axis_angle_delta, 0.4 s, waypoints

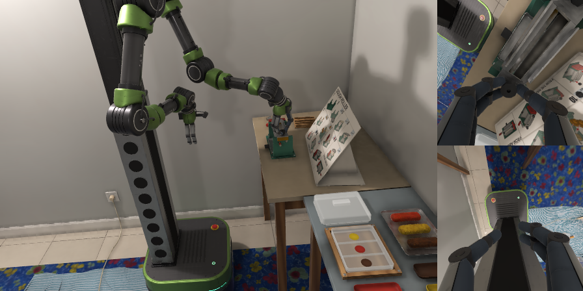R 146 -16 962, -1 -4 -100, 0 -100 4, 28, tips 0 -23 146, 12 22 147, -12 22 147. L 556 18 939, -1 0 -100, 87 50 -1, 17, tips 0 18 145, 12 -16 146, -12 -17 146. Base. Camera 362 -1308 1659, -7 86 -50, 99 1 -12

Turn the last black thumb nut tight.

right position: 0.0 -0.1 0.0; rotation: 0.63 -0.78 -0.02 0.8; gripper: 2.9; thumb: 0.0 0.0 0.0; index: 0.0 0.0 0.0; middle: 0.0 0.0 0.0
left rotation: -0.01 -0.02 -1.00 42.6; gripper: 0.3; thumb: 0.0 -1.4 -0.5; index: 0.0 0.9 -0.3; middle: 0.0 1.0 -0.3
base: 0.0 0.0 0.0
